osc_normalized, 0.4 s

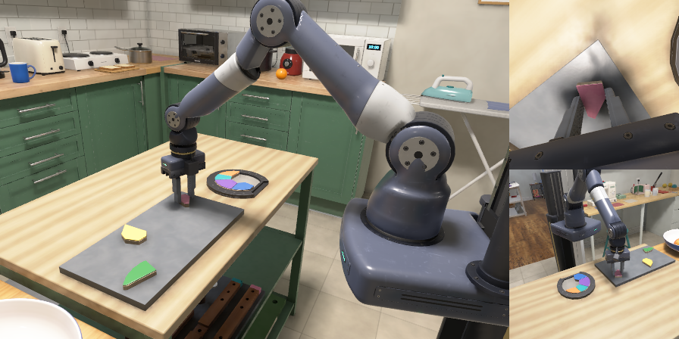R 586 -158 837, 0 1 -100, -58 -81 0, 33. Base. Camera 280 688 1306, 12 -91 -40, -99 -16 6

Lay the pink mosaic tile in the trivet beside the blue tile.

[-0.006, -0.001, 0.079, 0.000, 0.002, 0.014, 0.98, 0.000, 0.000, 0.000]
